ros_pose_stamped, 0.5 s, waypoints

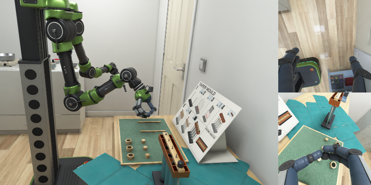R 489 -483 975, 5 -74 -67, -89 -34 30, 6, tips 0 -13 129, 12 4 129, -12 15 131. L 441 594 749, 1 0 -100, 96 -28 1, 126, tips 0 75 145, 12 -74 147, -12 -74 147. Base. Camera 278 -1360 1407, 18 93 -33, 98 -17 5
right_pose: {position: {x: 0.4892, y: -0.4830, z: 0.9749}, orientation: {x: 0.783, y: -0.469, z: 0.234, w: 0.334}}
right_gripper: {position: 0.0060}
right_thumb: {thumb_x: 0.0000, thumb_y: -0.0134, thumb_z: 0.1289}
right_index: {index_x: 0.0115, index_y: 0.0043, index_z: 0.1294}
right_middle: {middle_x: -0.0115, middle_y: 0.0150, middle_z: 0.1313}
left_pose: {position: {x: 0.4412, y: 0.5940, z: 0.7494}, orientation: {x: 0.801, y: 0.599, z: 0.005, w: 0.001}}
left_gripper: {position: 0.1261}
left_thumb: {thumb_x: 0.0000, thumb_y: 0.0752, thumb_z: 0.1454}
left_index: {index_x: 0.0115, index_y: -0.0741, index_z: 0.1465}
left_middle: {middle_x: -0.0115, middle_y: -0.0741, middle_z: 0.1465}
base: {forward: 0.0000, left: 0.0000, turn_left: 0.000}

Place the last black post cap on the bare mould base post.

right_pose: {position: {x: 0.5041, y: -0.6179, z: 1.0095}, orientation: {x: 0.782, y: -0.469, z: 0.238, w: 0.335}}
right_gripper: {position: 0.0000}
right_thumb: {thumb_x: 0.0000, thumb_y: -0.0114, thumb_z: 0.1278}
right_index: {index_x: 0.0115, index_y: 0.0037, index_z: 0.1295}
right_middle: {middle_x: -0.0115, middle_y: 0.0110, middle_z: 0.1288}
left_pose: {position: {x: 0.4411, y: 0.5942, z: 0.7492}, orientation: {x: 0.801, y: 0.599, z: 0.006, w: 0.001}}
base: {forward: 0.0002, left: -0.0002, turn_left: 0.000}
